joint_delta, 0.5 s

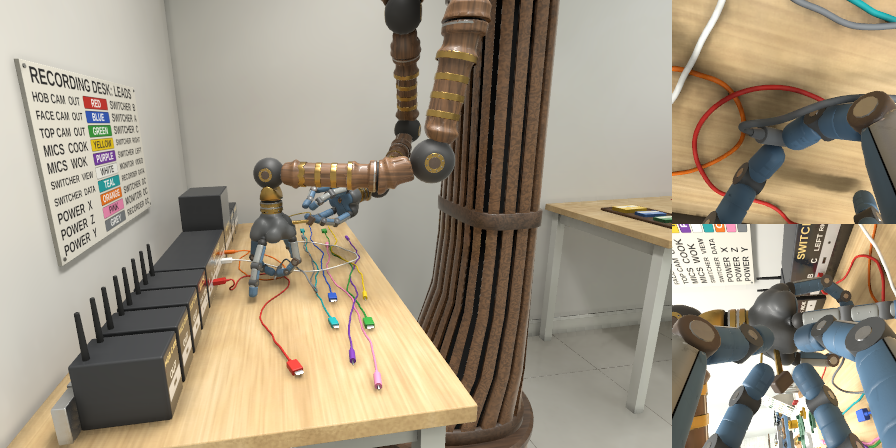R joints -65 -37 8 107 -103 -28 -20, 438 -1 175, 85 50 -15, -45 56 -69, 30, tips 0 -25 179, 25 0 179, 0 25 179, -26 0 179. L joints -12 4 -3 88 0 -92 -15, 555 120 27, 0 1 -100, -87 50 0, 6, tips 0 12 162, 128 0 172, 0 -14 163, -116 0 177. Torso joints 600. Base. Camera 535 1170 436, -14 -96 -25, -99 15 -3

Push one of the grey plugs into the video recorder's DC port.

R500500500500500500500501t500500500i500500500m500500500r500500500 L501502500467501533499504t500506499i512500491m500496498r486500493 B500500500
